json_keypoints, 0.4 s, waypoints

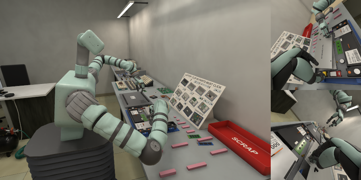R 471 19 59, 9 34 -94, 0 94 34, 0, tips 14 37 102, 18 44 105, 3 43 105. L 454 249 163, 1 0 -100, -57 82 0, 16, tips 13 -19 104, 13 -59 105, 5 -37 63. Base. Camera 169 -792 534, 22 92 -32, 97 -24 -3
{"right": {"points": [460.8, -22.2, 171.4, 471.3, 9.6, 55.8, 471.2, 28.4, 62.7], "thumb": [13.6, 36.8, 102.3], "index": [17.7, 43.8, 105.2], "middle": [3.1, 43.1, 105.3]}, "left": {"points": [453.3, 248.3, 282.8, 444.3, 263.3, 162.7, 464.7, 234.1, 162.8], "thumb": [12.5, -19.4, 104.4], "index": [13.1, -58.7, 105.0], "middle": [5.2, -36.6, 62.8]}, "base": [0.0, 0.0, 0.000]}

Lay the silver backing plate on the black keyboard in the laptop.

{"right": {"points": [462.8, -26.9, 166.4, 470.2, 11.2, 52.4, 468.5, 29.6, 60.2], "thumb": [17.6, 73.8, 75.3], "index": [14.7, 10.8, 80.3], "middle": [5.1, 23.1, 90.3]}, "left": {"points": [453.3, 248.3, 282.7, 444.1, 263.6, 162.7, 464.7, 234.1, 162.8], "thumb": [12.7, -19.3, 104.4], "index": [13.1, -59.0, 105.0], "middle": [5.1, -36.4, 62.5]}, "base": [-0.1, -0.1, 0.000]}
